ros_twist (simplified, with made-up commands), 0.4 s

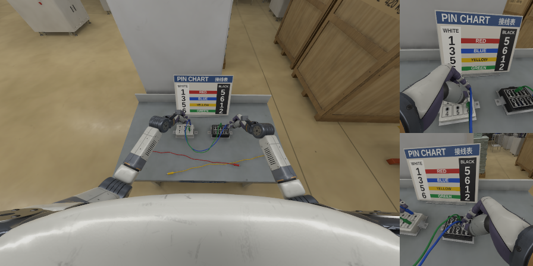R 571 -166 112, 12 63 -77, 98 -18 0, 0, tips 14 38 125, 17 50 125, 6 44 68, -10 41 60, -22 40 55. L 606 68 111, 11 -63 -77, -99 -16 -1, 0, tips 13 -37 124, 17 -53 126, 7 -43 69, -10 -41 61, -21 -40 55. Base. Head 0 58. Camera 119 0 750, 53 0 -85, 0 -100 0

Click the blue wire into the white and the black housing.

right_twist: {linear: {x: 0.001, y: 0.001, z: -0.013}, angular: {x: 0.04, y: 0.00, z: 0.00}}
right_gripper: {position: 0.000}
right_thumb: {thumb_x: 0.000, thumb_y: 0.000, thumb_z: 0.000}
right_index: {index_x: 0.000, index_y: 0.000, index_z: 0.000}
right_middle: {middle_x: 0.000, middle_y: 0.000, middle_z: 0.000}
right_ring: {ring_x: 0.000, ring_y: 0.000, ring_z: 0.000}
right_little: {little_x: 0.000, little_y: 0.000, little_z: 0.000}
left_twist: {linear: {x: 0.001, y: -0.001, z: -0.013}, angular: {x: -0.04, y: 0.01, z: 0.02}}
left_gripper: {position: 0.000}
left_thumb: {thumb_x: 0.000, thumb_y: 0.000, thumb_z: 0.000}
left_index: {index_x: 0.000, index_y: 0.000, index_z: 0.000}
left_middle: {middle_x: 0.000, middle_y: 0.000, middle_z: 0.000}
left_ring: {ring_x: 0.000, ring_y: 0.000, ring_z: 0.000}
left_little: {little_x: 0.000, little_y: 0.000, little_z: 0.000}
cmd_vel: {linear: {x: 0.000, y: 0.000}, angular: {z: 0.000}}
head: {pan: 0.00, tilt: 0.00}
